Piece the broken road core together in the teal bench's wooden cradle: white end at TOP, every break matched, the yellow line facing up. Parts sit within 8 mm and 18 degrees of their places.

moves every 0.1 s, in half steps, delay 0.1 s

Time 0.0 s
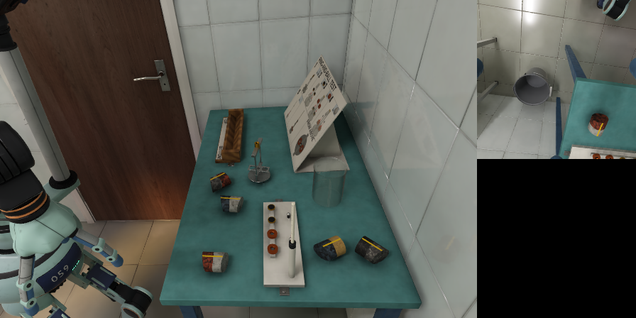C538 R416617332500600500541500591142t500418647i571541647m429541647e350534384

hold
B503502502
B509507509
B518513518
B528520527
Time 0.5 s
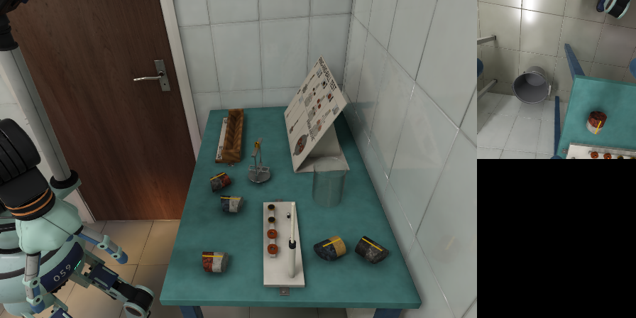C538 R421617335500600500539500592142t500418647i571541647m429541647e355534386

B536526534
B541530540
B545533544
B547536546
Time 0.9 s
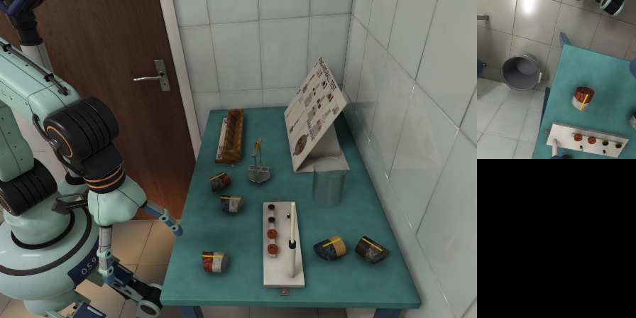C538 R449617350500600500528500596142t500418647i571541647m429541647e376534392

B549537548
B548536547
B544534544
B540531540
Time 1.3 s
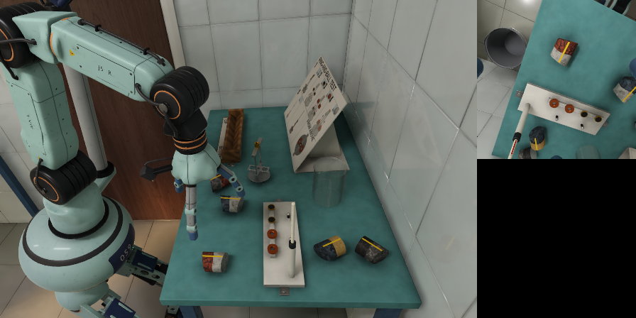C538 R479617373500600500514500599142t500418647i571541647m429541647e401534405

B533525533
B527520527
B519513519
B510506510
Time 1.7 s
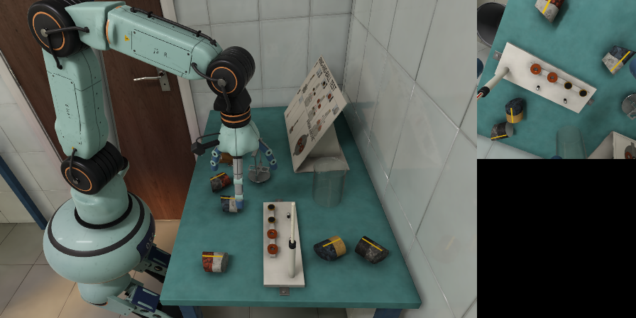C538 R496617389500600500505500600142t500418647i571541647m429541647e415534413

hold
hold
hold
hold
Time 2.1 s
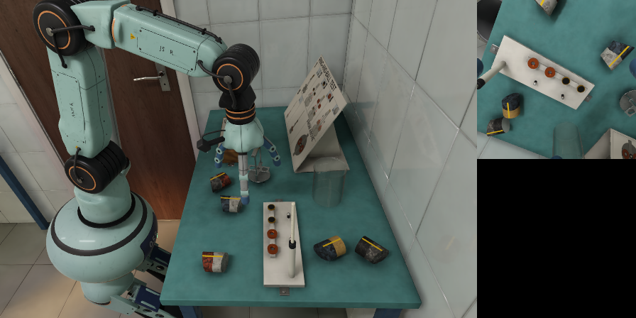C538 R495617389500600500505500600142t500418647i571541647m429541647e415534413

hold
hold
R502500499t500501500i499500500m501500500
R513508501499496498500t500512500i490494500m510494500
R531516503497492499500
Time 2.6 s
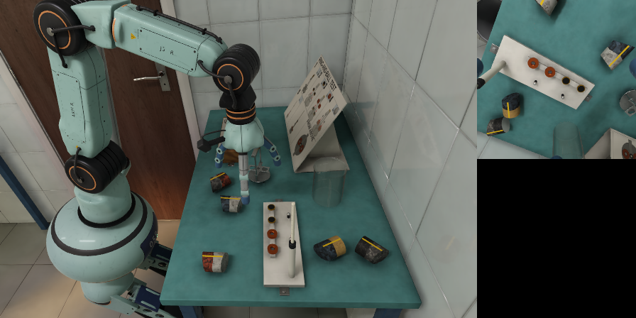C538 R496617389500600500505500600142t500419647i570541647m430541647e416534413

R557528503497486497500t500511499i491495499m509495499
R579538505496480495500t500507499i491495499m509495499
R593546506494476496500t500506500i490495500m510495500
R599548506493474494500t500505500i490494500m510494500
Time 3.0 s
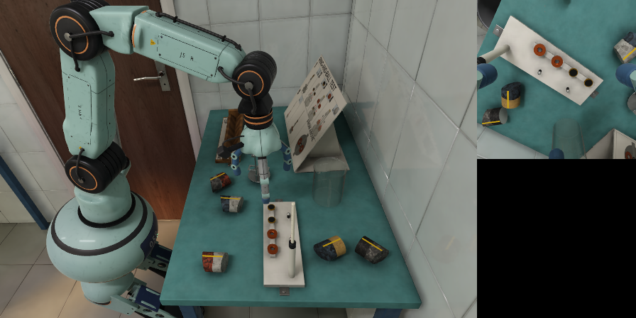C538 R510624390502600497492503600116t500433646i557533646m443533646e430539411

R598550504493474494500t500506500i489494500m511494500
R599552500491474495500t500507500i490494500m510494500
R596552492491474495500t500508500i496497500m504497500
R596552488491472495500t500508500i496497500m504497500
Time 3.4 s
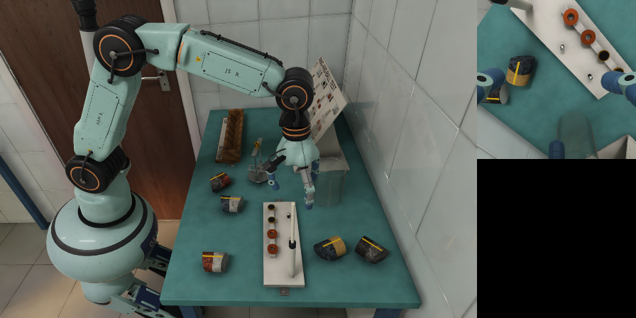C538 R531635390505600493473509596092t500441646i545526647m455526647e448550408

R594554478491472493500t500508500
R592556470491472493500t500499500i495498500m505498500
R586554462490472495500t500511500i481489497m519489497
R584556456490472495500t500503500i497498500m503498500
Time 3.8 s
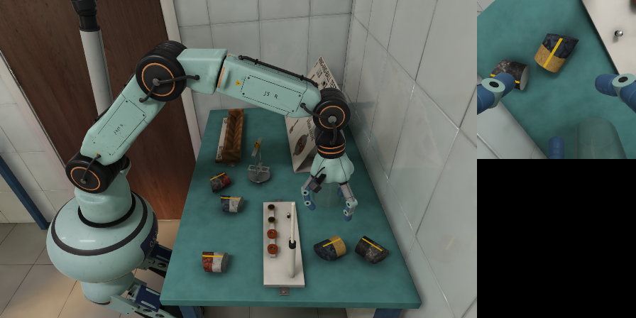C538 R552646385510599488454515588082t500447647i541524647m459524647e464566405

R581556455490472495500t500518498i485491497m515491497
R574550458490472495500t500499500i509506501m491506501
R555536470490478497500
R535522480492488497500
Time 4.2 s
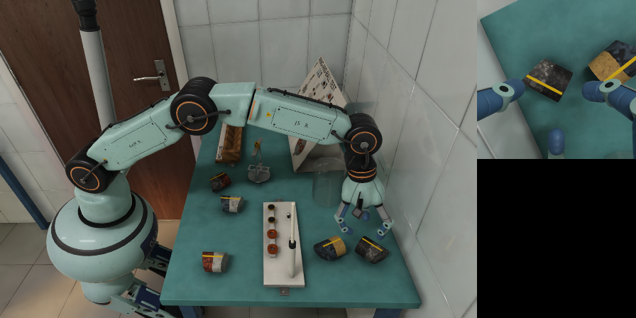C538 R568658376514598484437522575063t500457646i533519646m467519646e476585401

R519510488497494497500
R507504495i502501500m498501500
hold
hold
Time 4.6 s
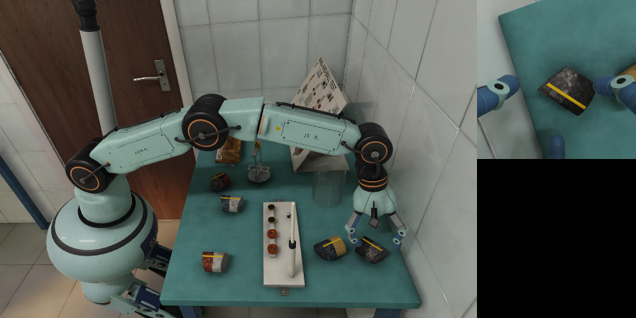C538 R572660374516597482435524572079t500452647i541524646m459524646e477588401

R500508500
R501518497
R503534497
R504544494
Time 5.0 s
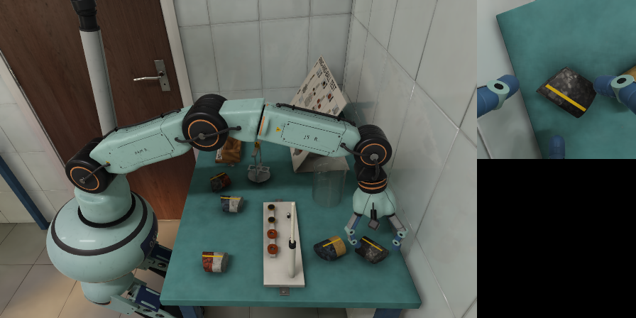C538 R572662373516597482435524572079t500452647i541524646m459524646e478590401

R506546493
R506540493t500506500i495497500m505497500
R505530496t500512500i490494500m510494500
R503518497t500512500i490494500m510494500
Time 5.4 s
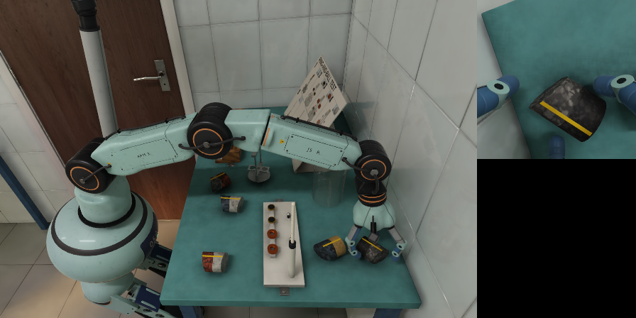C538 R573672372516597482435524572075t500455647i539523646m461523646e480595400

Rt500512500i490494500m510494500
R502502499t500512500i490494500m510494500
Rt500508500i499500500m504497500
Rt500502499i494497498m506497498
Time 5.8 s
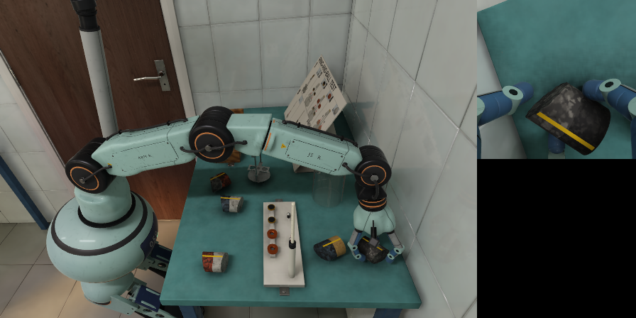C538 R573673372516597482435524572051t500471647i531517647m470517647e480596400

Rt500504497i486493495m513493495
Rt500510494i478488491m521489491
Rt500512495i477488491m522489491
R500496500t500509496i478491491
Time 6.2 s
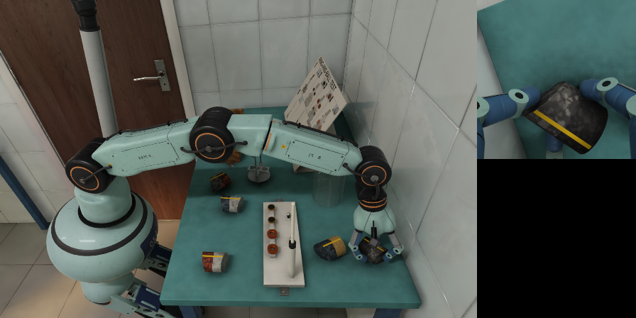C538 R573674372516597482435524572044t500475644i531514646m470513646e480596400

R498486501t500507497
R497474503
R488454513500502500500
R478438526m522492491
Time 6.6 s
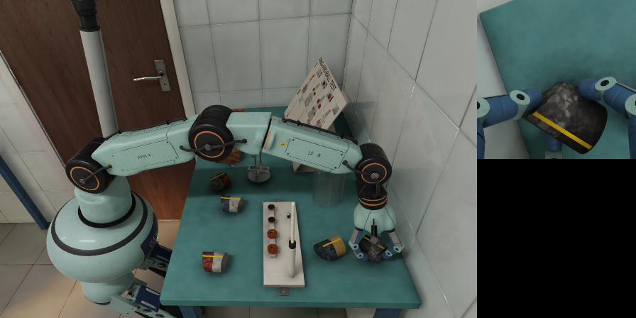C538 R573670372516597482435524572044t500476644i530513646m470513646e478592400

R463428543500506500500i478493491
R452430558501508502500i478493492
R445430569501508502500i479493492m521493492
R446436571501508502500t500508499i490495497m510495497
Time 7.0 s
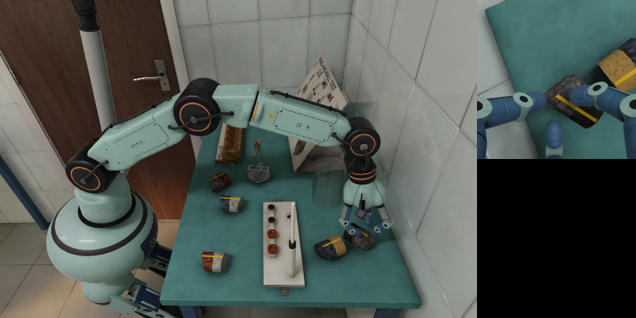C538 R564655382515597481438524575015t500482641i512508639m488507639e470573407

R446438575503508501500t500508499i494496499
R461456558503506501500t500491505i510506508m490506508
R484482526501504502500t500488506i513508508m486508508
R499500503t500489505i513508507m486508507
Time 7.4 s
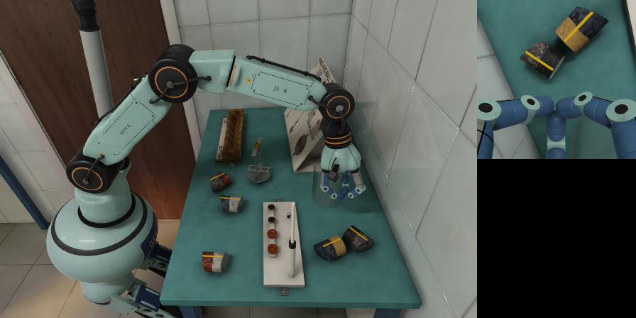C538 R555644396515597481442524578013t500483643i511507642m489506642e462562412

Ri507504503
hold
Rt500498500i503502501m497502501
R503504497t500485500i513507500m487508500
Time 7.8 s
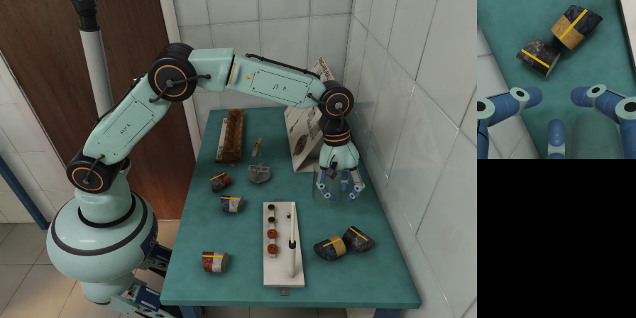C538 R555644396514597481442524578033t500476646i521513646m479512646e462562412

R509510494499500503500t500477500i519511500m481511500
R516518487495500504500
R523526482494500507500
R527528481494500507500t500497500
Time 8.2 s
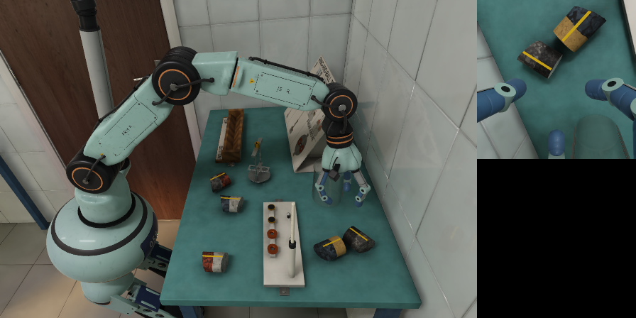C538 R557646394513597480442524578069t500456647i536521647m463521647e465565412

R528530478494500507500
R528530478494500507500
R530532478494500507500
R529530480494498507500
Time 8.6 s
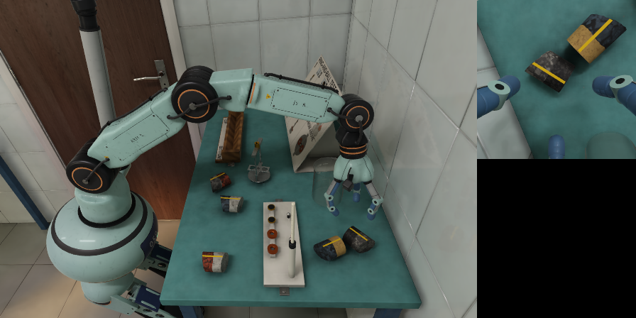C538 R563653389506597475441524577077t500453647i540523647m460523646e475581410

R527528481494498507500
R520522486495500504500
R512516491
R505508496498500501500
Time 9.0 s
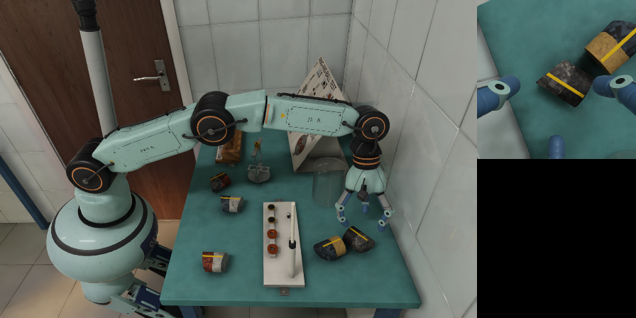C538 R568658385503596472439524576077t500453647i540523647m460523646e480592409

hold
hold
hold
R501508497
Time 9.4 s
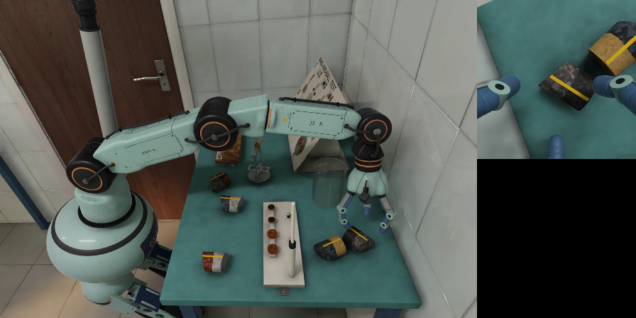C538 R569659385502596471439524576077t500453647i540523647m460523646e481595409

R502520493
R503536490
R502544488501498502500
R499544487
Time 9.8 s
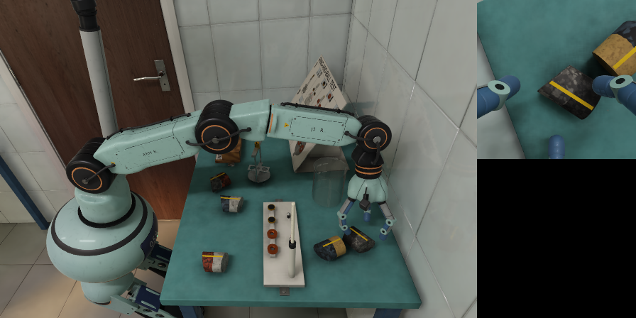C538 R569666383502596471438523575077t500453647i540523647m460523646e482598408

R501538487500500500500
R501528491
R500520494t500506500i495497500m505497500
R499516496t500512500i490494500m510494500
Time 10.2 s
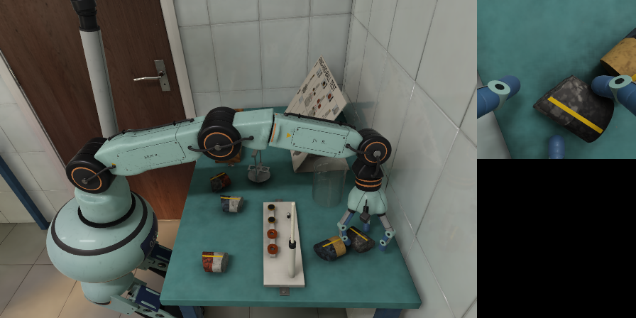C538 R569672381501596471438523575075t500454647i539522646m460523646e483601407

R500510496t500512500i501500500m510494500
Rt500512500i502502500m510494500
Rt500512500i505503500m503498500
Rt500503499i491495499m504498499
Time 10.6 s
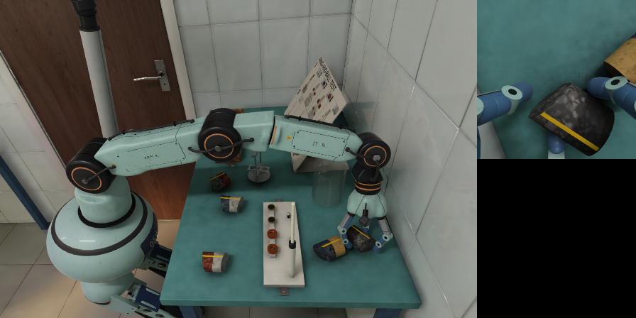C538 R569673380501596471438523575057t500468647i537521647m470517646e482601407

Rt500508497i481489496m512493496
Rt500513494i472484491m521488491
Rt500515494i474485490m523488490
Rt500510496i476489491m523491491
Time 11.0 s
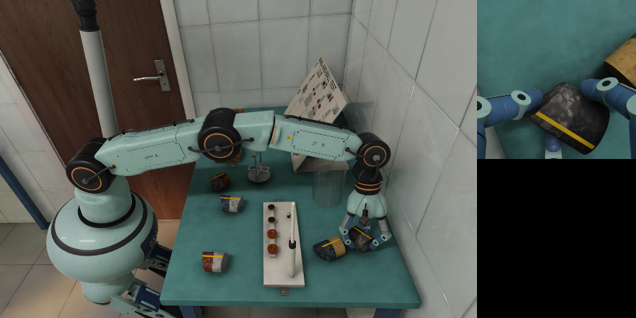C538 R569674380502596471438523575042t500478643i530514646m471512646e482601407

R500496500t500508497
R500488500i476491491
R497474503m524492491
R487450511500502500500
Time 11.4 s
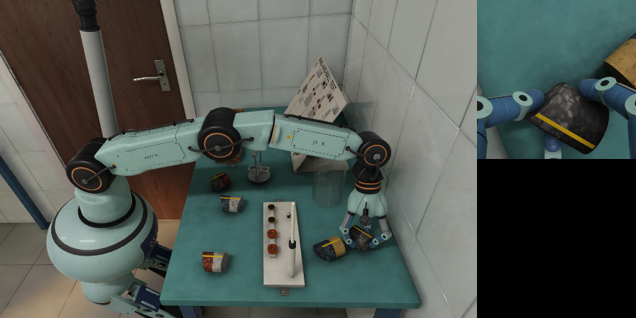C538 R569672380502596471438523575042t500478643i530514646m471512646e482601407

R476430520499504498500
R459418533501506497500i476492491
R447418546502508499500
R444420559502508499500
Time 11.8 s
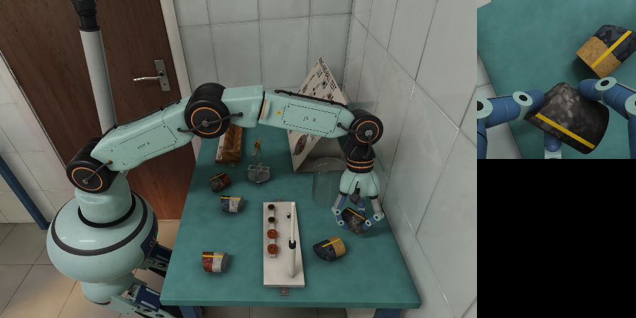C538 R561655388502596472442524578042t500478643i530514646m471512646e474580411

R446426564500508500500t500507497
R447430572500508500500
R450436580502510499500
R451444588502510499500
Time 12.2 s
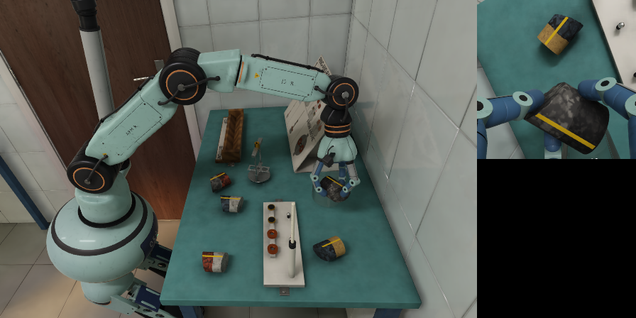C538 R549640403502596472447525581042t500478643i530514646m471512646e463563417

R456452595502510499500
R460462600502510499500
R463470603502510499500i475492491
R464478606502510499500
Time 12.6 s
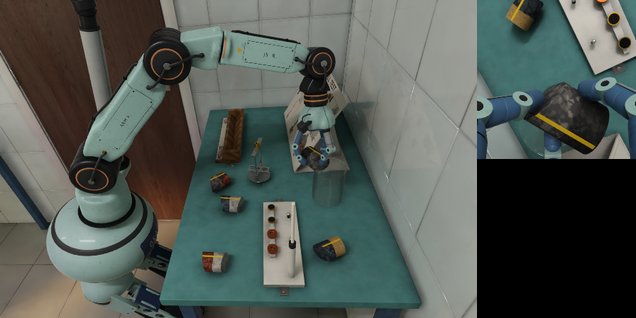C538 R540632424502596472454526585042t500478643i530514646m471512646e455556425

R466484610502512499500
R468492609502512499500m525493490
R470498609502510499500
R469504607502510499500
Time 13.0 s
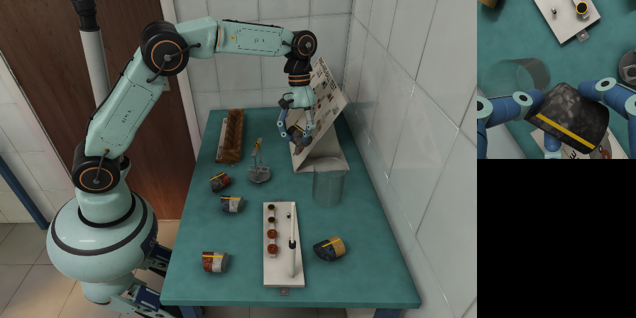C538 R533630448501596472461526589042t500479643i530514646m471512646e453555434

R468508609502510499500
R466514610504512499500
R464516605503512497500
R461518603501510497500
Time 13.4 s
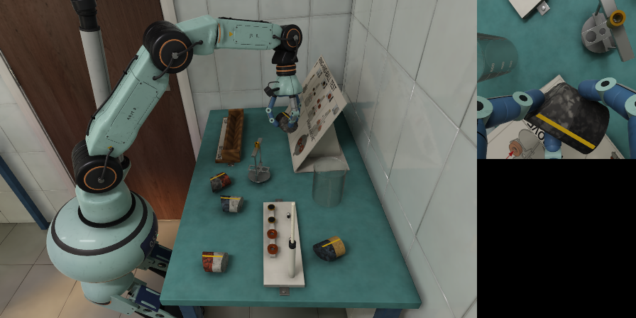C538 R526632471500596473470526592042t500479643i530514646m471512646e452558443

R459522602502510499500i475492490
R456524601504512499500
R451524599501512497500
R447524596501512497500
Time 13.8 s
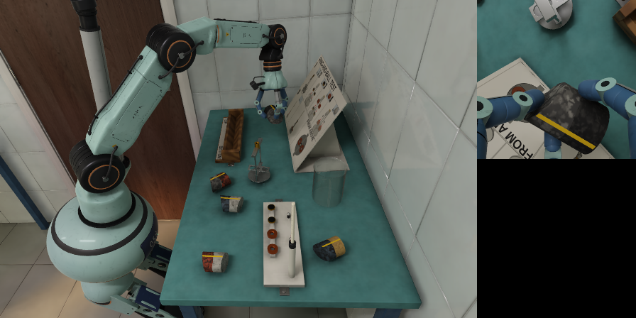C538 R517637491500596474477525594042t500479643i530514646m471512646e452561452

R445526595503512497500i475493490
R441528590504512499500m525494490
R438526589502512499500
R437526587501512497500
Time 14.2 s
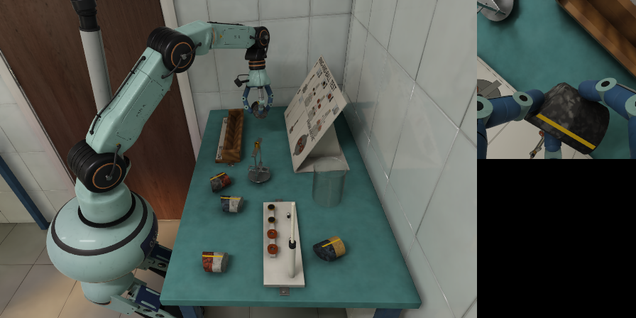C538 R503644514499597474487525596042t500479643i530515646m470512646e448567465

R434528588501512497500
R433526587502512499500
R437526585504512499500t500506498
R441526585503512497500
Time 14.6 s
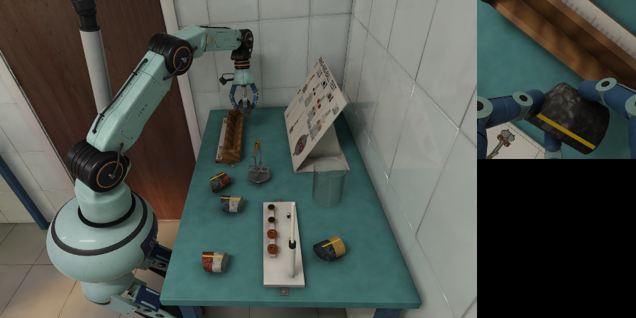C538 R489650533498597475497525597042t500479643i530515646m471512646e443574477

R446526581501512497500
R461520560502510499500i474493490m526494490
R477512539502506499500
R490504517
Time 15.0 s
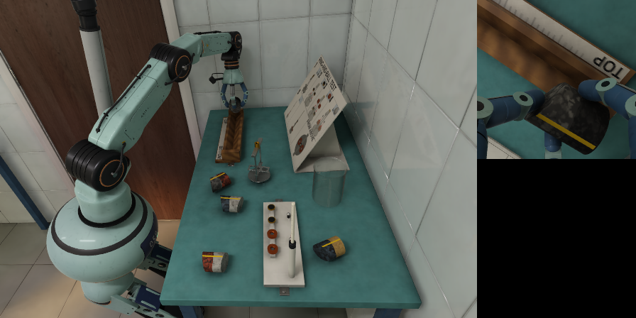C538 R481654546498597475504525597042t500479644i530515646m471513646e440583485

hold
hold
R502498499m525495490
hold
R501506502502500499500
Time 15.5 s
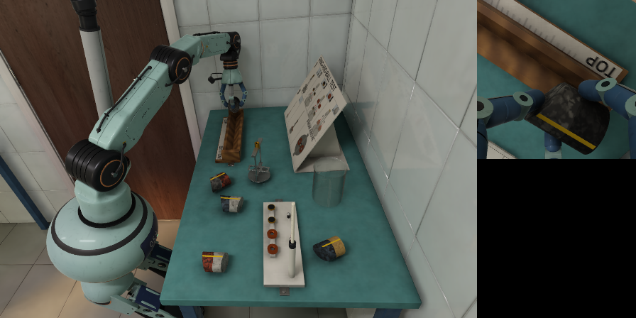C538 R480655547498597476504525597042t500479644i530515646m471513646e440585487

R501516502504500499500
R500530500504500500500
R501542502504502500500t500505498m526494490
R501546504
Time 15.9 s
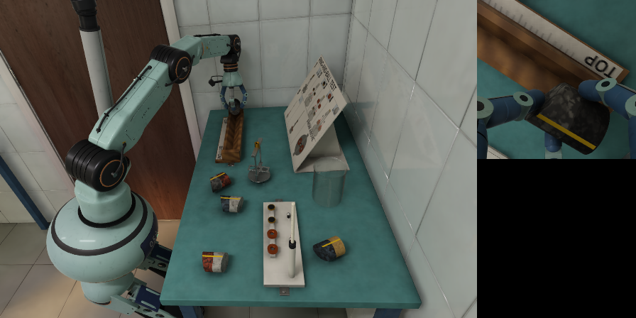C538 R480660547498597478505522597042t500479643i530515646m471513646e441585486

R500540506504500499500
R500528506
R500518506500500500500t500504498i481493493m520495493
R500508506t500501499i493498498m507499498
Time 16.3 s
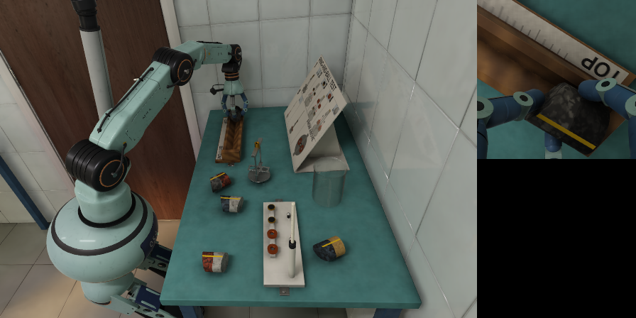C538 R480668549499598479505521598042t500479644i530515646m471513646e441588487

R500504504t500499500i501501500m499501500
R500504504t500498500i502503500m497503500
Rt500496500i504504500m496504500
Rt500478502i514512501m486512501
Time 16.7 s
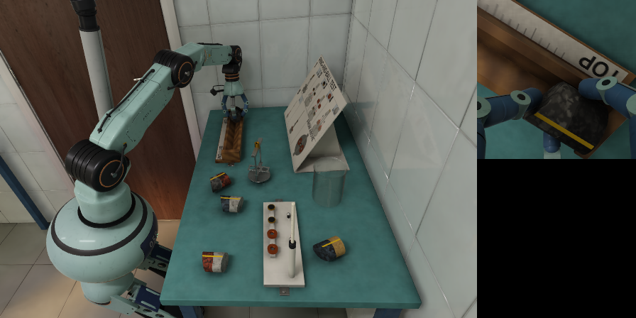C538 R480668549499598479505521598047t500475644i532514646m468513646e441589488

Rt500473501i516514500m484514500
Rt500480502i517515500m484515500
Rt500493501i510509500m496505500
R500498500i498499500m503499500
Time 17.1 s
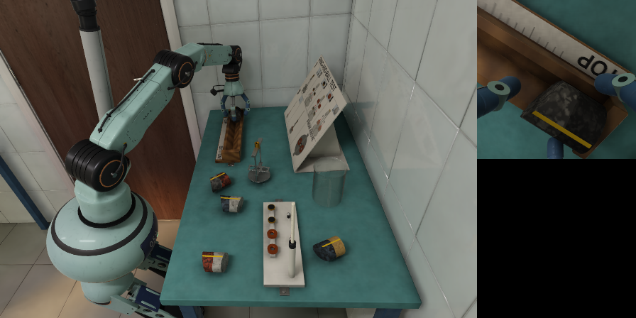C538 R480668550499598479505521598086t500451646i545526646m455525646e441589488

R501488502t500502500i493495500
R499476503t500501500m504497500
R499462498
R499454486502498499500
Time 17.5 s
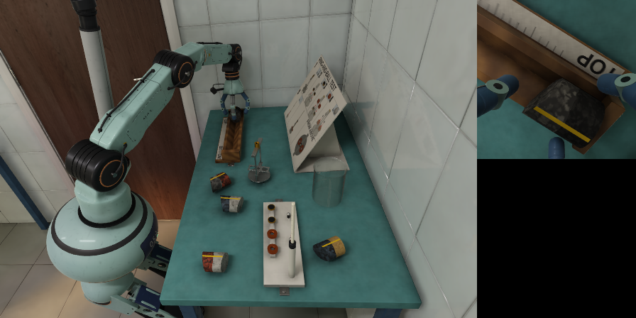C538 R480665550499598479505521598082t500452646i543525646m457525646e441587488

R495460455504498500500
R490476425504498500500
R487486402504498500500
R487494391507498502500
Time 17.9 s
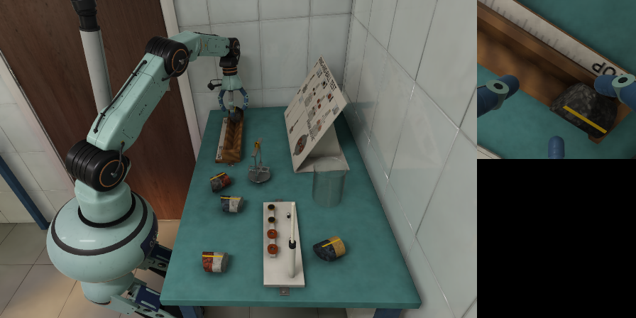C538 R479658538499598482504518598080t500452647i542524646m458524646e439568474

R486498387507496502500
R487498385505496502500
R485498386504498500500
R486500387504498500500
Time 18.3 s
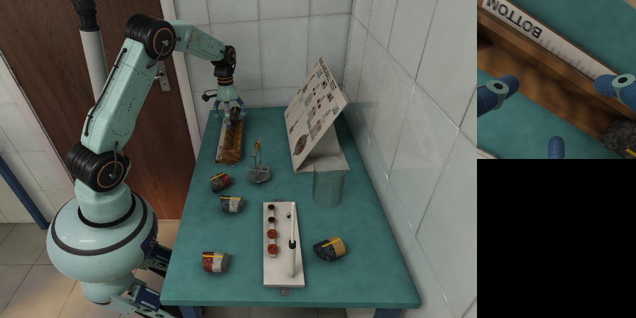C538 R476658514499599488501512599080t500452647i542524646m458524646e436551455

R485502386504498500500
R488502387504498500500
R488502389504496500500
R487502389504496500500
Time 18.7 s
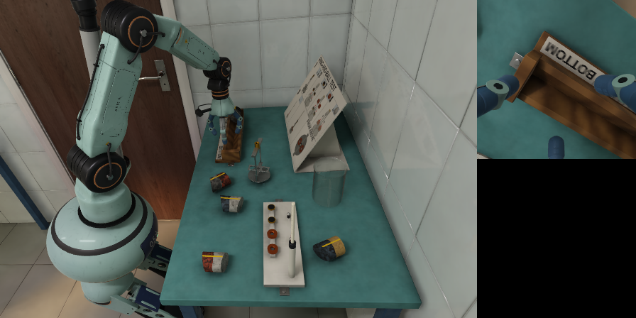C538 R473658489500600493499507600080t500452647i542524646m458524646e430542438

R486502387504498500500
R488502389503498501500
R494502391503496501500
R495502401504498500500
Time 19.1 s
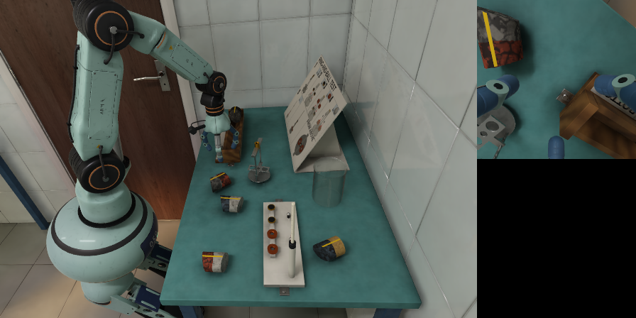C538 R470659465500600497497503600080t500452647i542524646m458524646e422536424

R497502422503498501500
R500502451500498500500
R502502478
hold
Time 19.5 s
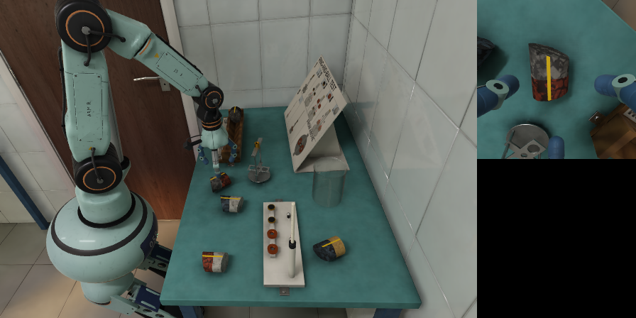C538 R469659450500600500495500600080t500452647i542524646m458524646e417534420

hold
hold
R503508501
R505520502
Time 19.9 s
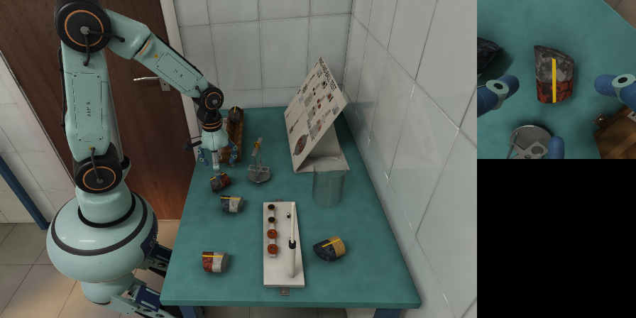C538 R469659450500600499495501600080t500452647i542524646m458524646e418535420

R507538502
R507550502502500499500
R505552502
R503546501t500506500i495497500m505497500
